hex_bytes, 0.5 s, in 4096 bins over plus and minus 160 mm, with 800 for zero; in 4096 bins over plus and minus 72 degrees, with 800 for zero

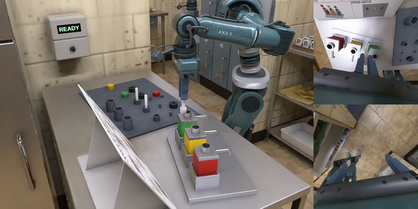R 208 387 1826, 0 100 0, 25 0 97, 110. L 72 362 785, 0 100 0, -17 0 99, 11. Base. Camera 1475, -1 45 89, 100 2 0

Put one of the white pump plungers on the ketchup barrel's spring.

80080080080080080000070228A89D80A80680FED4800800800
